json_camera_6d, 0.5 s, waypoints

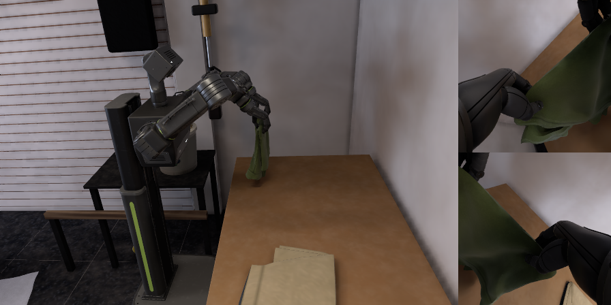R 138 -99 1534, 8 90 43, 100 -5 -8, 5, tips 15 35 102, 17 53 105, 3 52 104, -11 50 103, -23 49 92. L 155 -168 1671, 8 90 43, -98 -2 22, 1, tips 15 -37 102, 16 -52 106, 3 -50 105, -11 -45 102, -23 -45 92. Base. Camera 888, -8 -90 -43
{"right": {"position": [0.138, -0.099, 1.534], "rotation": [0.052, -0.436, 0.898, 0.995, -0.049, -0.081], "gripper": 0.005, "thumb": [0.015, 0.035, 0.102], "index": [0.017, 0.053, 0.105], "middle": [0.003, 0.052, 0.104], "ring": [-0.011, 0.050, 0.103], "little": [-0.023, 0.049, 0.092]}, "left": {"position": [0.155, -0.168, 1.671], "rotation": [-0.205, 0.435, -0.877, -0.976, -0.020, 0.218], "gripper": 0.001, "thumb": [0.015, -0.037, 0.102], "index": [0.016, -0.052, 0.106], "middle": [0.003, -0.050, 0.105], "ring": [-0.011, -0.045, 0.102], "little": [-0.023, -0.045, 0.092]}, "base": [0.000, 0.000, 0.000]}

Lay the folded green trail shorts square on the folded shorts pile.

{"right": {"position": [0.121, -0.086, 1.450], "rotation": [0.094, -0.433, 0.896, 0.992, -0.032, -0.120], "gripper": 0.000, "thumb": [0.016, 0.057, 0.091], "index": [0.017, 0.037, 0.099], "middle": [0.004, 0.045, 0.102], "ring": [-0.010, 0.049, 0.103], "little": [-0.023, 0.049, 0.092]}, "left": {"position": [0.145, -0.155, 1.587], "rotation": [-0.240, 0.434, -0.868, -0.968, -0.036, 0.250], "gripper": 0.000, "thumb": [0.016, -0.057, 0.091], "index": [0.017, -0.035, 0.099], "middle": [0.004, -0.041, 0.101], "ring": [-0.010, -0.044, 0.102], "little": [-0.023, -0.045, 0.092]}, "base": [0.000, 0.000, 0.000]}
